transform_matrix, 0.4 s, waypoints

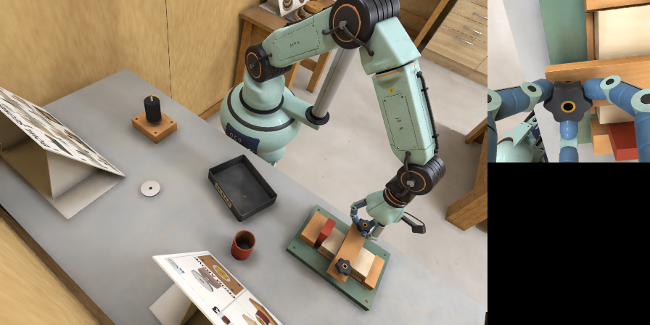R 221 494 935, 1 1 -100, 75 -67 0, 31, tips 0 -24 145, 21 11 145, -20 12 145. Base. Camera 757 289 1609, -59 -22 -77, -51 85 16
matrix: 0.665 0.746 0.009 0.221 0.746 -0.665 0.006 0.494 0.011 0.003 -1.000 0.935; gripper: 0.031; thumb: 0.000 -0.024 0.145; index: 0.021 0.011 0.145; middle: -0.020 0.012 0.145
base: 0.000 0.000 0.000

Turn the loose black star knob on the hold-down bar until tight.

matrix: 0.999 -0.036 0.011 0.221 -0.036 -0.999 0.004 0.494 0.011 -0.004 -1.000 0.936; gripper: 0.016; thumb: 0.000 -0.018 0.143; index: 0.010 0.007 0.140; middle: -0.011 0.006 0.140
